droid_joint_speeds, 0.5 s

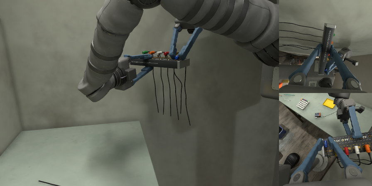R joints 158 -15 -130 102 33 37 -90, 328 271 315, -9 64 -77, 99 14 0, 18. L joints -38 121 -6 101 -108 -101 162, 442 299 283, 12 -99 11, -1 11 99, 24. Camera -161 899 417, 71 -65 -28, -69 -73 -5

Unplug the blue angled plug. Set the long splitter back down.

[0.00, 0.00, 0.00, 0.00, 0.00, 0.00, 0.00, 1.00, 0.00, 0.00, 0.00, 0.00, 0.00, 0.00, 0.00, 1.00]
